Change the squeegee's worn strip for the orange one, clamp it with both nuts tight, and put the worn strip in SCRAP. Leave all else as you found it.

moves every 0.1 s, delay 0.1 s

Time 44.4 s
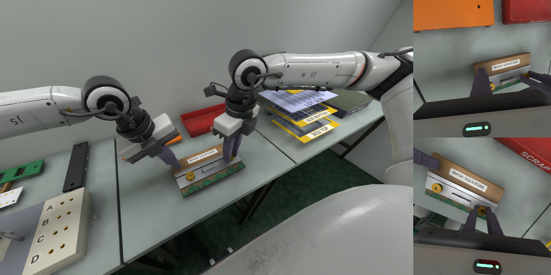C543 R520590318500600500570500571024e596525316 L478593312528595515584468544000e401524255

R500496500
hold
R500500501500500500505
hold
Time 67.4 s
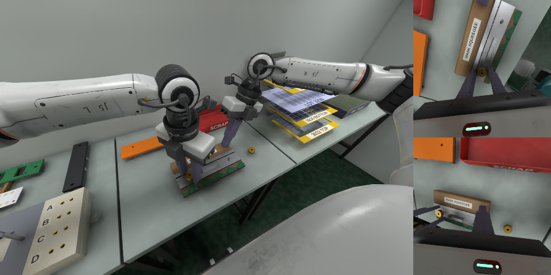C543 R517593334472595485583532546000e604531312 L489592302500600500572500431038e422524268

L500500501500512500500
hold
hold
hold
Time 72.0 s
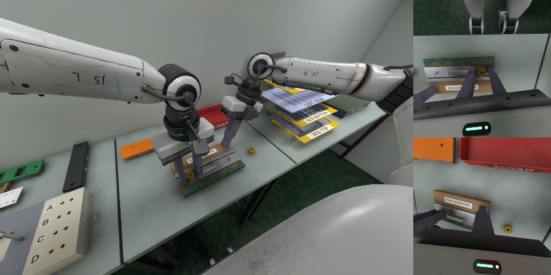C543 R517593334472595485583532546000e604531312 L489592302500600500412500452037e432499261

L500501500500558499500e492513505
L500501501499559499500
L500500501500559500500
L500500501500559500500
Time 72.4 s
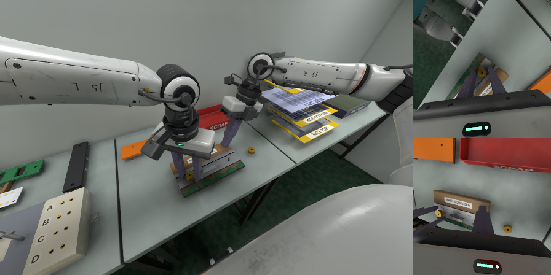C543 R517593334472595485583532546000e604531312 L489592302500600500412500548037e427507264

L501501500500559500500
L500501500500558500500
L500501500500558500500
L500500501499559500500e497510502
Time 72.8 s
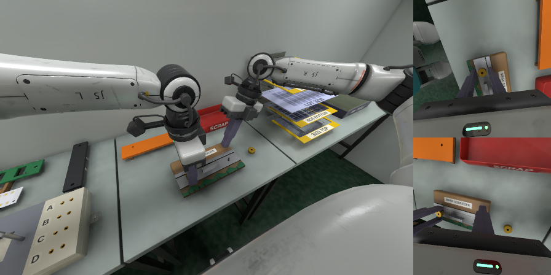C543 R517593334472595485583532546000e604531312 L489592302500600500470500596037e425512265

L500500501499559500500
L500501500500559500500
L500501500500559500500
L500500500500558500500
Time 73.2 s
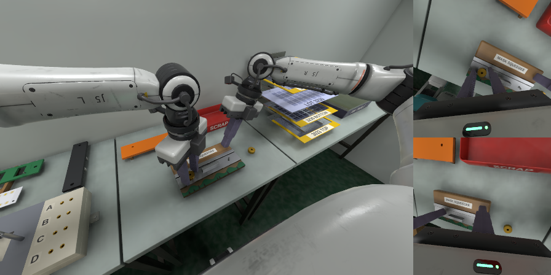C543 R517592334472595485583532546000e604531312 L489592302500600500564500577037e424518267

L500500501500558500500e499507502
L500501501499559500500
L500501501499559500500
L500501500500559500500
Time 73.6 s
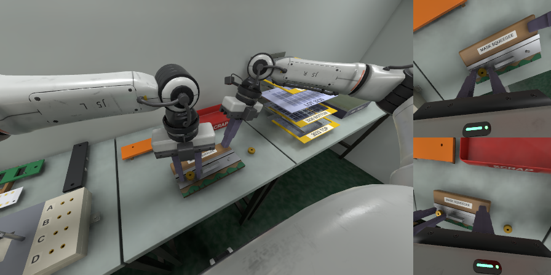C543 R517593334472595485583532546000e604531312 L489592302500600500600500499037e423522267

L500500500500559500500
L500500500500555500483
L501500501500534500500
L500501501500512500500
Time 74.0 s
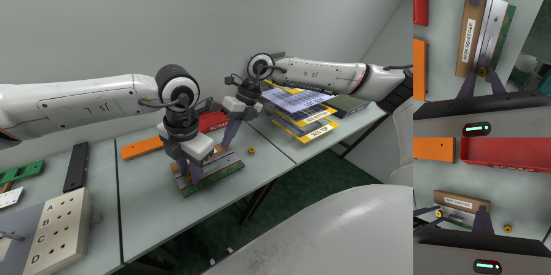C543 R517593334472595485583532546000e604531312 L489592302500600500572500431037e423525268

hold
hold
hold
hold
